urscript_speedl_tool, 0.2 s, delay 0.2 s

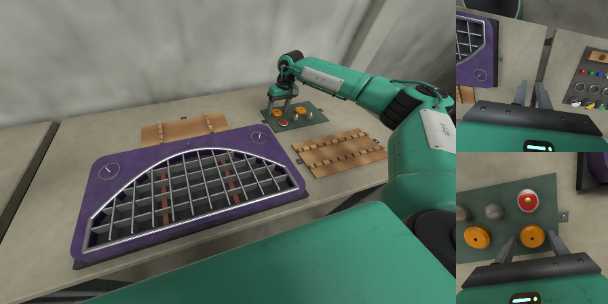R 224 468 634, -1 100 0, -95 -1 -30, 68. L -566 236 126, 0 100 0, -95 0 -30, 22. Base. Head -17 50. Camera 1343, 0 77 64, 100 0 0

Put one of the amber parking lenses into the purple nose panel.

speedl(in_tool([0.000, 0.003, 0.000, 0.00, 0.00, 0.00]), a=5) # right
rq_move(157) # right
speedl(in_tool([0.000, 0.000, 0.000, 0.00, 0.00, 0.00]), a=5) # left
rq_move(203) # left
set_base([0.000, 0.000, 0.00])
set_head([0.00, 0.00])
